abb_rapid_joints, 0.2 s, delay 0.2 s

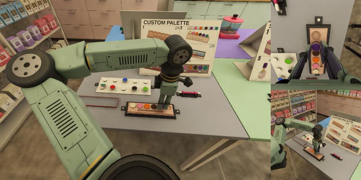R joints -54 108 74 129 66 91 13, 563 -87 54, 0 0 -100, -100 0 0, 26. Torso joints 564. Camera 236 6 473, 68 5 -73, 7 -100 0
MoveAbsJ [-54.5,107.9,74.0,129.0,66.3,90.6,12.8], vmax, fine, tool0;
g_MoveTo 26.5;
Set_torso [563.5];

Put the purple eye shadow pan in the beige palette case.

MoveAbsJ [-54.4,107.3,75.4,129.7,67.6,89.8,12.5], vmax, fine, tool0;
g_MoveTo 23.5;
